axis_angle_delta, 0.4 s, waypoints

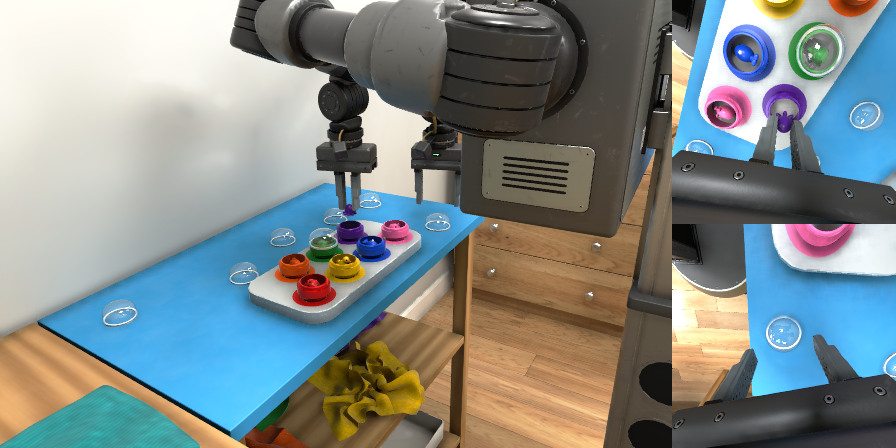R 352 -255 66, 0 0 -100, 97 26 0, 70. L 465 -75 99, 0 0 -100, 97 23 0, 17. Base. Camera -100 757 475, 54 -75 -39, -82 -57 -6

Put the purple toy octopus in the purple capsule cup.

right position: 0.0 0.0 -0.3
left position: 0.0 0.1 -0.4; rotation: -0.09 -0.07 -0.99 0.1; gripper: 1.6
base: 0.0 0.0 0.0
